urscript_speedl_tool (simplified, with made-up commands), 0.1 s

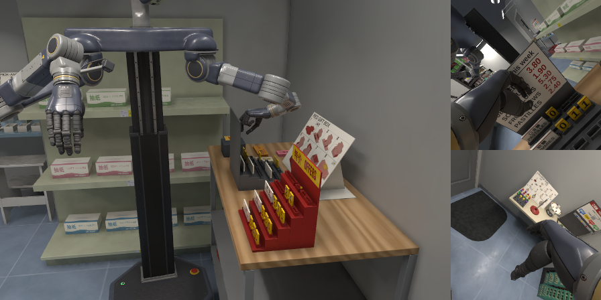R -363 285 818, 0 100 0, 25 0 -97, 96, tips 15 -12 123, 21 106 124, 4 106 125, -13 107 122, -28 104 102. L 92 468 1500, -45 89 -1, 88 45 -16, 12, tips 15 -33 124, 24 -61 125, 7 -61 125, -10 -40 66, -21 -39 60. Base. Camera 700, 0 35 94, 100 -1 0

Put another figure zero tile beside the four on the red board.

right: speedl(in_tool([0.000, 0.000, 0.000, 0.00, 0.00, 0.00]), a=5)
right: rq_move(0)
right: set_thumb([0.000, 0.000, 0.000])
right: set_index([0.000, 0.000, 0.000])
right: set_middle([0.000, 0.000, 0.000])
right: set_ring([0.000, 0.000, 0.000])
right: set_little([0.000, 0.000, 0.000])
left: speedl(in_tool([0.013, 0.052, 0.174, 0.50, -0.19, -0.76]), a=5)
left: rq_move(222)
left: set_thumb([0.000, 0.000, 0.000])
left: set_index([0.000, 0.000, 0.000])
left: set_middle([0.000, 0.000, 0.000])
left: set_ring([0.000, 0.000, 0.000])
left: set_little([0.000, 0.000, 0.000])
set_base([0.000, 0.000, 0.00])
